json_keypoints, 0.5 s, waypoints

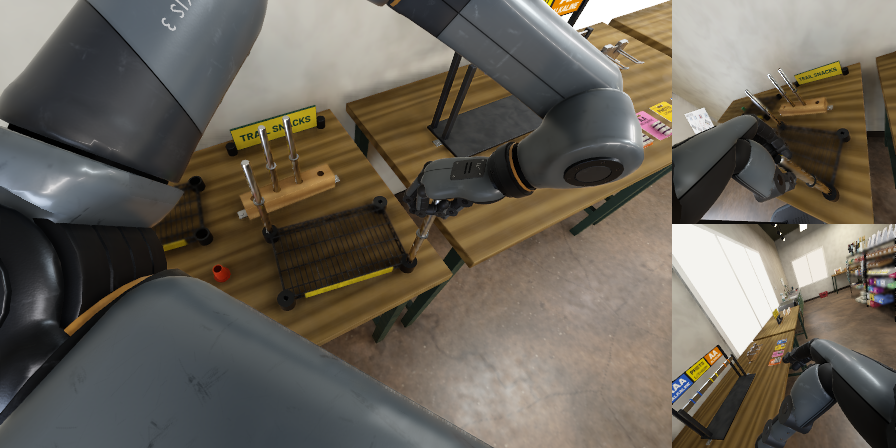R 467 -345 411, 59 61 -53, 72 -70 0, 96, tips 17 -13 122, 29 106 123, 6 107 125, -18 107 121. L 435 24 239, 3 -1 -100, 12 -99 1, 17, tips 16 -31 123, 25 -65 125, 6 -63 124, -13 -41 61. Base. Camera 111 32 643, 47 25 -85, 47 -88 0
{"right": {"points": [396.0, -417.4, 474.8, 425.2, -304.3, 410.6, 508.5, -385.0, 411.0], "thumb": [16.8, -12.7, 121.9], "index": [29.1, 106.0, 123.5], "middle": [5.6, 107.0, 124.6], "ring": [-18.0, 106.8, 121.1]}, "left": {"points": [431.6, 25.1, 358.5, 437.7, 6.0, 238.8, 433.1, 42.5, 238.4], "thumb": [16.3, -30.5, 122.9], "index": [25.1, -64.7, 124.5], "middle": [5.6, -63.1, 123.7], "ring": [-13.3, -41.4, 61.4]}, "base": [0.0, 0.0, 0.000]}

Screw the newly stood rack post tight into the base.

{"right": {"points": [395.4, -417.7, 474.4, 424.4, -304.5, 410.3, 507.8, -385.1, 410.7]}, "left": {"points": [432.4, 28.0, 356.5, 453.2, 21.3, 237.0, 417.5, 34.8, 236.1], "thumb": [17.0, -29.3, 124.0], "index": [25.4, -64.7, 124.2], "middle": [5.6, -63.5, 123.9], "ring": [-13.3, -40.4, 65.4]}, "base": [-0.1, 0.0, 0.001]}
